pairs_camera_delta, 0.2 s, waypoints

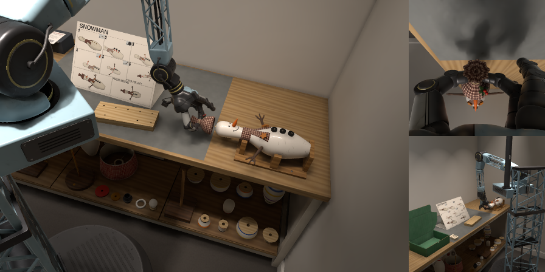R -19 -53 1286, 47 69 54, 28 -70 65, 20, tips 0 -25 158, 30 94 176, 0 18 160, -30 94 177. Base. Camera 961, 10 -70 -71

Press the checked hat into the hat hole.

position x=+14 y=+4 z=-1 rotation rx=+0.3 ry=-1.0 rz=-0.6 grip=-15 thumb thumb_x=+0 thumb_y=+6 thumb_z=-3 index index_x=+0 index_y=+0 index_z=+1 middle middle_x=+0 middle_y=-10 middle_z=-5 ring ring_x=+0 ring_y=+0 ring_z=+0 | base forward=+0 left=+0 turn_left=+0.0
